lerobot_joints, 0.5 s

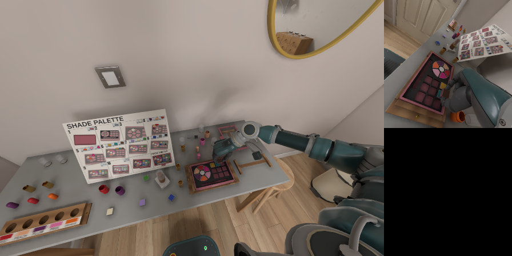R joints 57 74 -78 108 110 -53 -67, 417 -225 61, 1 1 -100, 10 100 1, 10, tips 15 29 125, 15 64 125, 6 43 71, -10 41 63, -21 39 57. Torso joints 707. Base. Camera 131 -23 629, 68 -15 -72, -22 -98 0
{"j1.pos": 56.6, "j2.pos": 74.4, "j3.pos": -77.7, "j4.pos": 108.0, "j5.pos": 110.4, "j6.pos": -52.6, "j7.pos": -66.6, "grip.pos": 10, "thumb_x.pos": 15.4, "thumb_y.pos": 28.9, "thumb_z.pos": 124.5, "index_x.pos": 15.1, "index_y.pos": 63.6, "index_z.pos": 125.4, "middle_x.pos": 6.0, "middle_y.pos": 43.3, "middle_z.pos": 71.3, "ring_x.pos": -9.5, "ring_y.pos": 41.0, "ring_z.pos": 63.1, "little_x.pos": -21.2, "little_y.pos": 39.1, "little_z.pos": 57.3, "t1.pos": 706.6, "forward.pos": 0.0, "left.pos": 0.0, "turn_left.pos": 0.0}

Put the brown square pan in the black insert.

{"j1.pos": 55.0, "j2.pos": 75.0, "j3.pos": -77.5, "j4.pos": 104.9, "j5.pos": 112.2, "j6.pos": -52.8, "j7.pos": -70.7, "grip.pos": 0, "thumb_x.pos": 15.4, "thumb_y.pos": 31.9, "thumb_z.pos": 123.9, "index_x.pos": 15.3, "index_y.pos": 60.9, "index_z.pos": 125.1, "middle_x.pos": 5.9, "middle_y.pos": 43.2, "middle_z.pos": 71.0, "ring_x.pos": -9.6, "ring_y.pos": 41.1, "ring_z.pos": 62.9, "little_x.pos": -21.0, "little_y.pos": 39.1, "little_z.pos": 57.2, "t1.pos": 706.6, "forward.pos": -0.2, "left.pos": -0.1, "turn_left.pos": 0.0}
